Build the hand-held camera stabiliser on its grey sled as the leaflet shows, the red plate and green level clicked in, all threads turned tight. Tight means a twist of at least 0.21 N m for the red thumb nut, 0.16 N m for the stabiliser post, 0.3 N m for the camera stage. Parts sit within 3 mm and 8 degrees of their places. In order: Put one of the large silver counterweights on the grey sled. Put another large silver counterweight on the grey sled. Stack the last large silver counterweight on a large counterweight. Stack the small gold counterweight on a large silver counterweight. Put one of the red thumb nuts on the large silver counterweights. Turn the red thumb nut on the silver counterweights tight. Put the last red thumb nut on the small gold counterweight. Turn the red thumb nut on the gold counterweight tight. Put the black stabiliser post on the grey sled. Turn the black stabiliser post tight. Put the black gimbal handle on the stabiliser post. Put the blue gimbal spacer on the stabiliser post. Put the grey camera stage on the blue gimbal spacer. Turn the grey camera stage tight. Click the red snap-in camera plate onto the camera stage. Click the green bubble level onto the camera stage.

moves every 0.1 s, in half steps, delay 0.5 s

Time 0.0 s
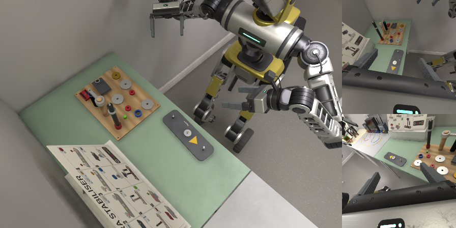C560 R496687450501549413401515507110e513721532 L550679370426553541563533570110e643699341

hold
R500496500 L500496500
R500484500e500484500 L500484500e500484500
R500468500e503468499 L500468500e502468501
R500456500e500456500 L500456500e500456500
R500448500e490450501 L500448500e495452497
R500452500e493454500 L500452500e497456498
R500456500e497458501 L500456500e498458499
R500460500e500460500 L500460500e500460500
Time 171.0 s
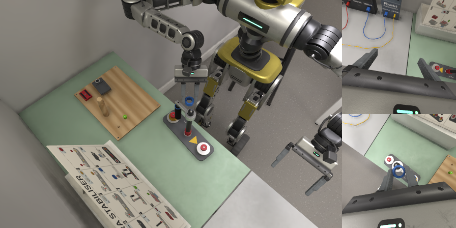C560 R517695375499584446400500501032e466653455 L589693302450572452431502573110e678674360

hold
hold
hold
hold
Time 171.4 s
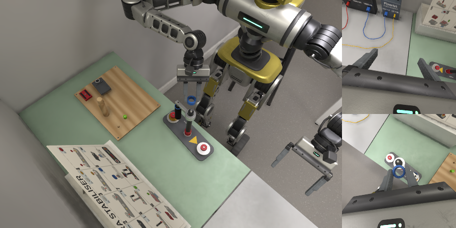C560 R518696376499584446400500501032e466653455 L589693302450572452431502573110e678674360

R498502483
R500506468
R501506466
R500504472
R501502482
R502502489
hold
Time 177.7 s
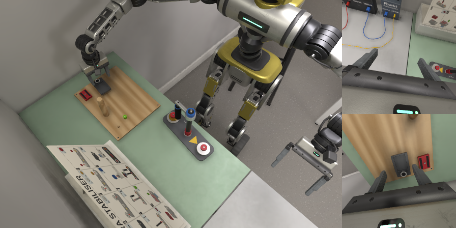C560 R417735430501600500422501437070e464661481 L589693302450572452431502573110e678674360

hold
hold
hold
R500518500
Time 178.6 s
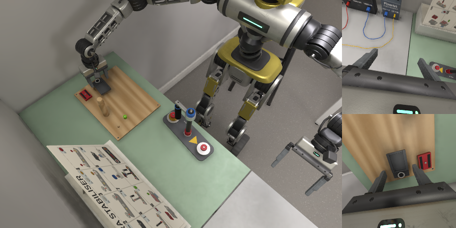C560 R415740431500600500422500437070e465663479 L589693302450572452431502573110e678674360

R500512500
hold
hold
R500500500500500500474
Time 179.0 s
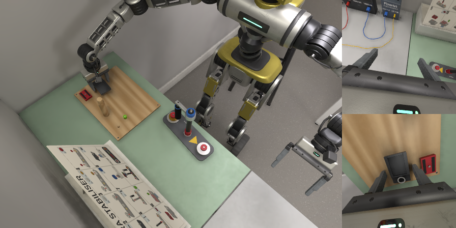C560 R416748431500600500422501437070e465667475 L589693302450572452431502573110e678674360

hold
hold
R500500500
hold
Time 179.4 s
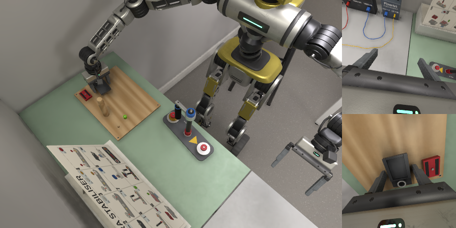C560 R416750431500600500422500437070e465668475 L589693302450572452431502573110e678674360

hold
R504472498e496478511
R511442493
R533426482
R556428470
R578432457
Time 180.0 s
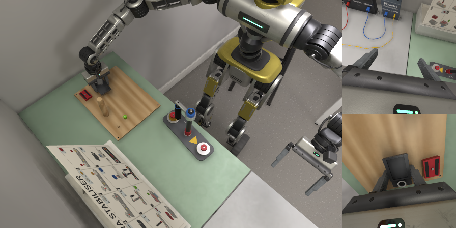C560 R416750431500600500422500437056e465668475 L589693302450572452431502573110e678674360

R594436448
R601440445
R598442446
R596444445
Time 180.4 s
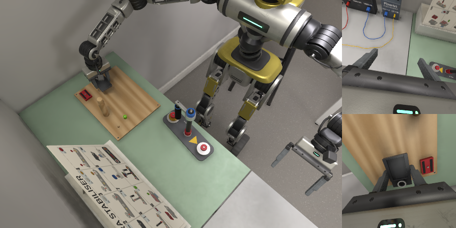C560 R423737427500600500422500437056e464660482 L589693302450572452431502573110e678674360

R595444446
R597446447e496482463
R598446446e496480454
R596444445e498480448
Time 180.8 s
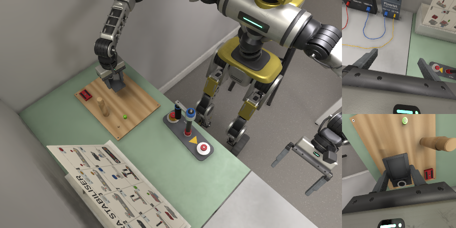C560 R443723416500600500422500437056e464656483 L589693302450572452431502573110e678674360

R595444446500500500500e500478436
R596444449
R597446447
R598444446
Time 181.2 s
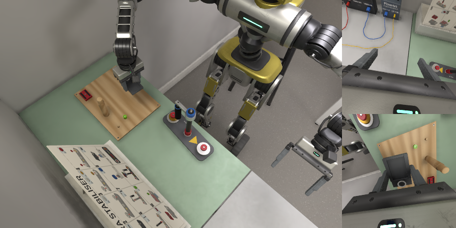C560 R464712404500600500422500437056e463652476 L589693302450572452431502573110e679674360

R598446446
R591462451
R578478457
R554496471
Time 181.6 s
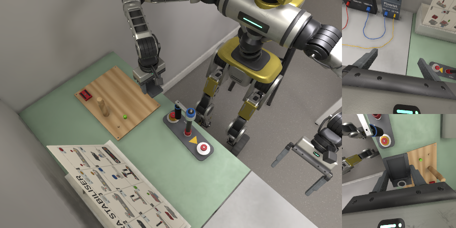C560 R485700392500600500422500437056e464647461 L589693302450572452431502573110e678674360

R533508482
R517514491
R507512495
R504508498
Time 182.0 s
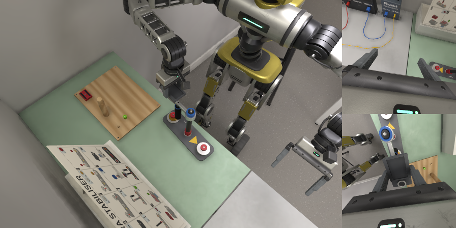C560 R504691382500600500422500437056e469643444 L589693302450572452431502573110e678674360

hold
hold
hold
hold
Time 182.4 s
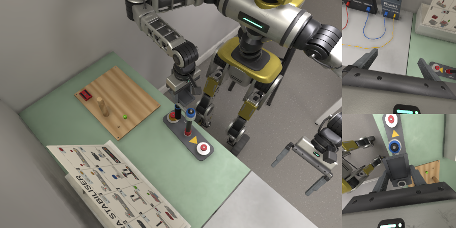C560 R509694379500600500422500437056e471644440 L589693302450572452431502573110e678674360

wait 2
R511502485
R523506472
R529510466
R526508467
R523506472
R519504479
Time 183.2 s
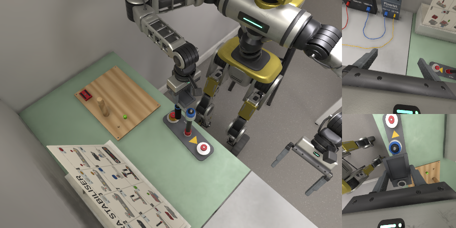C560 R510694379500600500422500437056e472644439 L589693302450572452431502573110e678674360

R512502486
R506500490
R503500495
hold
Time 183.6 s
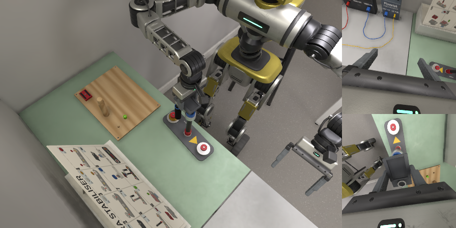C560 R515696371500600500422500437056e477645431 L589693302450572452431502573110e678674360

R500506500
R500512500
hold
hold
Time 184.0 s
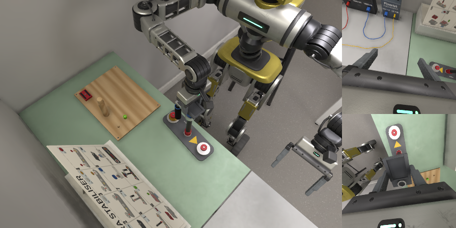C560 R518697368500600500422500437056e478646429 L589693302450572452431502573110e678674360

hold
R500504500
R500508500
hold
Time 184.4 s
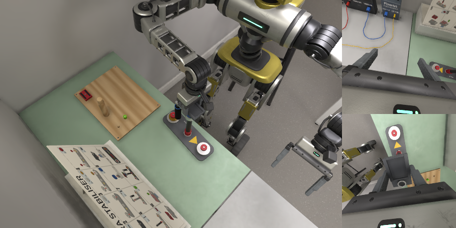C560 R518698368500600500422500437056e478646429 L589693302450572452431502573110e678674360

R499502502
hold
hold
R499502502500540500500e499494502
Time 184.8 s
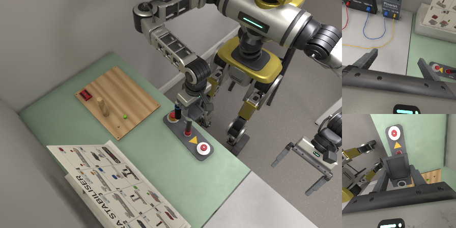C560 R518699368500600500422500437056e478647429 L589693302450572452431502573110e678674360

R499502502500580500500
R499502502500596500500
R499502502500598500500
R499502502500598500500
R501502503500596500500
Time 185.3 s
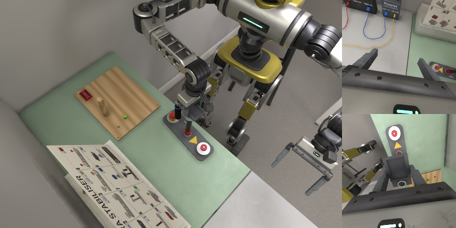C560 R518699368500600500416500446056e478646429 L589693302450572452431501573110e678674360

R502502501500596500500
R502502501500596500500
R502502501500598500500
R503502502500598500500e500494500
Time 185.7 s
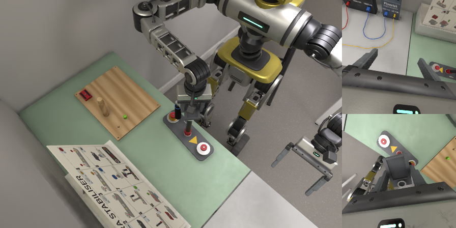C560 R518699368500600500401500515056e478646429 L589693302450572452431501573110e679674360

R504502500500596500500
R503502499501596498500
R503502499501598498500
R505500499500592500500
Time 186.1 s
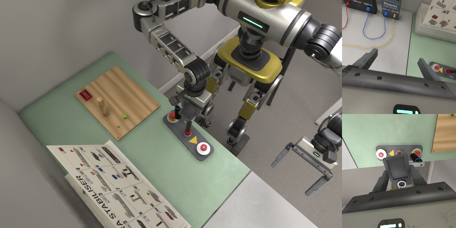C560 R517699368500600500435500576056e478646429 L589693302450572452431502573110e678674360

R505500499500564500500
R505500499500534500500
R504500498500514500500
hold
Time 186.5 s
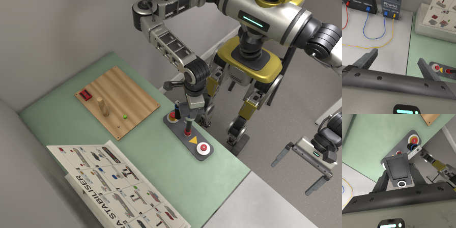C560 R517700369500600500501500600056e478645429 L589693302450572452431502573110e679673360

hold
R505502496500502500540
R505502496500500500540
R503500499500500500536
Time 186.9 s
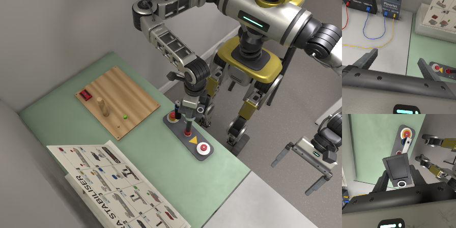C560 R517700369500600500532500595056e478645429 L589693302450572452431502573110e679673360

hold
hold
hold
R498492499500478500500
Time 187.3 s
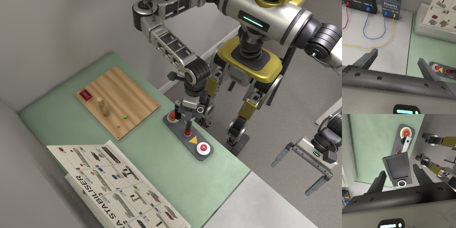C560 R518700368500600500533500595096e478645429 L589693302450572452431501573110e679673360

R498476499500436500500
R500474500500406500500
R502486501500398500500
R502496501500398500500
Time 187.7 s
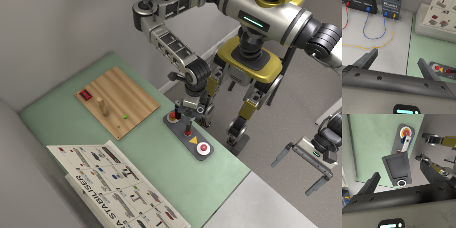C560 R518700369500600500533500595110e478645429 L589693302450572452431502573110e679673360

R500500500500396500500
R500502500500396500500
R500500500500396500500
R500500500500398500500
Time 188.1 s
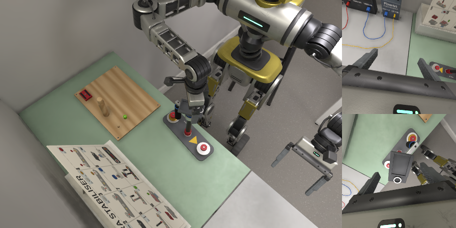C560 R518696368500600500474500596110e478643429 L589693302450572452431502573110e679673360

R500500500500398500500
R500500500500396500500
R500500500500396500500
R500500500500398500500
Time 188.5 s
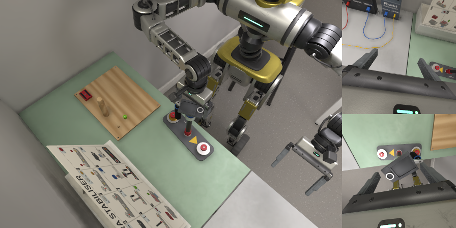C560 R518696369500600500414500550110e478644429 L589693302450572452431502573110e679673360

R500500500500398500500
R500500500500396500500
R500500500500396500500
R500500500500398500500
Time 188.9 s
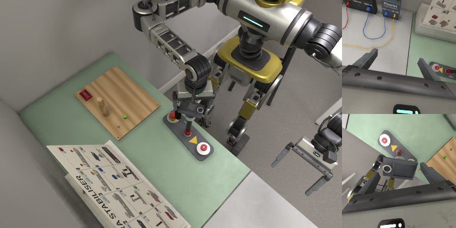C560 R518696369500600500403500476110e478645429 L589693302450572452431502573110e679673360

R500500500500398500500
R500500500500396500500
R500500500500396500500
R500500500500398500500
